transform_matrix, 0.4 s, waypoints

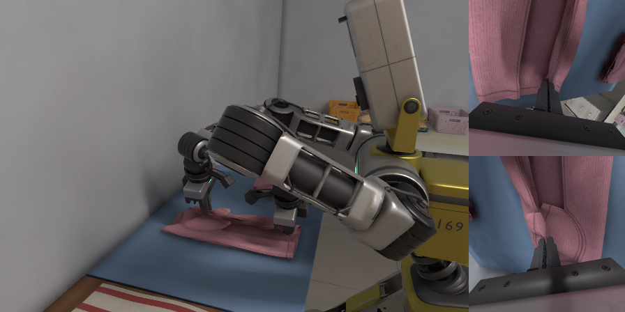R 477 -7 42, -1 -34 -94, 0 94 -34, 4. L 253 -8 30, -1 -48 -88, 0 -88 48, 2. Base. Camera 148 797 492, 28 -90 -32, -95 -31 2
right matrix: -1.000 0.002 -0.005 0.477 0.004 0.941 -0.339 -0.007 0.004 -0.339 -0.941 0.042; gripper: 0.004
left matrix: 1.000 0.000 -0.005 0.253 -0.002 -0.879 -0.476 -0.008 -0.005 0.476 -0.879 0.030; gripper: 0.002
base: 0.000 0.000 0.000

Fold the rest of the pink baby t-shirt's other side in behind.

right matrix: -1.000 0.003 -0.002 0.477 0.004 0.932 -0.363 -0.004 0.000 -0.363 -0.932 0.034; gripper: 0.006
left matrix: 1.000 0.001 -0.006 0.253 -0.002 -0.879 -0.476 -0.006 -0.005 0.476 -0.879 0.028; gripper: 0.003
